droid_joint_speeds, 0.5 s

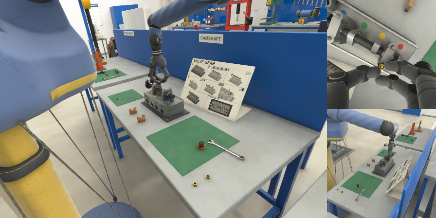R joints 84 31 -103 106 -76 -10 78, 685 -104 151, 0 0 -100, 7 100 0, 0, tips 0 -13 160, 15 14 162, -15 -2 155. Torso joints 877. Camera -250 -681 539, 75 46 -47, 48 -87 -10

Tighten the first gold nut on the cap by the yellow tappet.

[-0.10, 0.04, 0.14, 0.02, -0.10, -0.06, 1.78, 1.00, 0.000, 0.000, 0.000, 0.000, 0.000, 0.000, 0.000, 0.000, 0.000, 0.002]
